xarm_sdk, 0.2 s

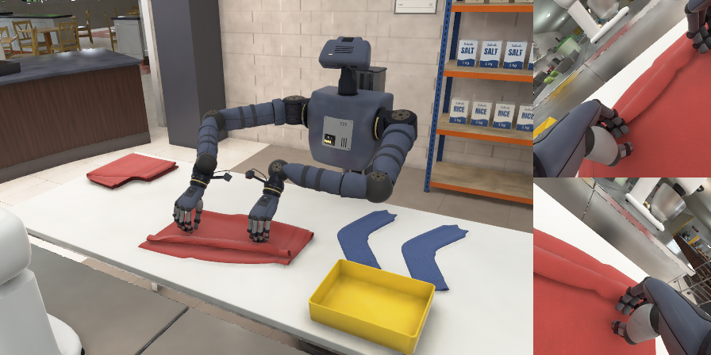R 678 -227 28, 9 2 -100, 99 12 10, 15, tips 15 32 125, 21 62 125, 4 62 125, -13 62 121, -28 64 109. L 601 -9 28, 10 2 -99, -99 -13 -10, 14, tips 15 -32 125, 21 -61 125, 4 -62 126, -12 -62 122, -28 -64 109. Base. Camera 1552 787 783, -72 -57 -41, -61 79 -4
right.set_servo_cartesian([678.2, -226.7, 27.6, 174.5, -0.2, 97.2])
right.set_gripper_position(133)
right.move_thumb(14.7, 31.7, 124.6)
right.move_index(20.9, 61.6, 125.3)
right.move_middle(4.0, 61.8, 125.4)
right.move_ring(-12.9, 62.0, 121.4)
right.move_little(-27.6, 64.1, 109.4)
left.set_servo_cartesian([600.5, -9.1, 28.1, -174.2, 0.1, -82.6])
left.set_gripper_position(125)
left.move_thumb(15.1, -32.3, 124.8)
left.move_index(20.9, -61.0, 125.0)
left.move_middle(3.9, -61.9, 125.5)
left.move_ring(-12.3, -61.8, 122.0)
left.move_little(-27.8, -64.3, 109.0)
base.move(0.0, 0.0, 0.0)

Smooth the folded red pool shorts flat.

right.set_servo_cartesian([679.2, -226.1, 23.7, 174.5, -0.2, 97.2])
right.set_gripper_position(132)
right.move_thumb(14.5, 31.8, 124.2)
right.move_index(20.9, 61.9, 124.6)
right.move_middle(4.0, 61.8, 124.8)
right.move_little(-27.5, 63.7, 109.4)
left.set_servo_cartesian([601.4, -8.1, 23.8, -174.2, 0.1, -82.6])
left.set_gripper_position(126)
left.move_thumb(15.3, -32.3, 124.8)
left.move_index(20.9, -61.2, 125.0)
left.move_middle(3.9, -62.1, 124.8)
left.move_ring(-12.3, -61.7, 122.0)
left.move_little(-27.8, -64.7, 109.0)
